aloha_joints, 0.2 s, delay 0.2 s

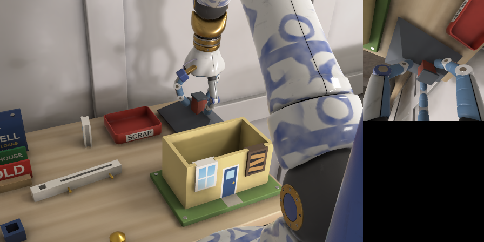R joints 18 48 -7 78 8 50 -20, 594 -217 80, 8 -2 -100, 99 -13 8, 51, tips 0 -33 146, 30 17 146, -30 17 146. Torso joints 528. Camera -135 331 597, 70 -47 -53, -55 -84 2
[0.313, 0.830, -0.129, 1.365, 0.144, 0.875, -0.349, 0.36, 0.000, -0.033, 0.146, 0.030, 0.017, 0.146, -0.030, 0.017, 0.146, 0.528]

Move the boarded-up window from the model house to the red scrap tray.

[0.310, 0.805, -0.134, 1.363, 0.141, 0.902, -0.338, 0.34, 0.000, -0.031, 0.146, 0.028, 0.016, 0.146, -0.028, 0.016, 0.146, 0.528]
